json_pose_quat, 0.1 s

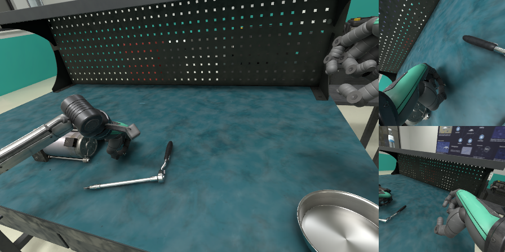R 561 -68 1040, 18 59 -78, 91 20 36, 17, tips 17 25 107, 17 70 108, 6 44 74, -10 40 66, -21 39 60. L 601 401 805, -2 24 -97, -100 -7 0, 0, tips 17 -40 105, 19 -54 108, 7 -44 67, -10 -41 60, -22 -40 54. Head 19 13. Camera 234 30 1158, 80 32 -51, 31 -95 -10
{"right": {"position": [0.561, -0.068, 1.040], "rotation": [0.104, -0.549, -0.768, -0.311], "gripper": 0.017, "thumb": [0.017, 0.025, 0.107], "index": [0.017, 0.070, 0.108], "middle": [0.006, 0.044, 0.074], "ring": [-0.010, 0.040, 0.066], "little": [-0.021, 0.039, 0.060]}, "left": {"position": [0.601, 0.401, 0.805], "rotation": [0.083, -0.724, 0.679, 0.091], "gripper": 0.000, "thumb": [0.017, -0.040, 0.105], "index": [0.019, -0.054, 0.108], "middle": [0.007, -0.044, 0.067], "ring": [-0.010, -0.041, 0.060], "little": [-0.022, -0.040, 0.054]}, "head": [0.332, 0.231]}

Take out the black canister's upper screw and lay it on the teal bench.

{"right": {"thumb": [0.017, 0.024, 0.107], "index": [0.017, 0.069, 0.108]}, "left": {"position": [0.601, 0.401, 0.800], "thumb": [0.018, -0.041, 0.104], "index": [0.019, -0.052, 0.107], "little": [-0.021, -0.040, 0.054]}, "head": [0.332, 0.233]}
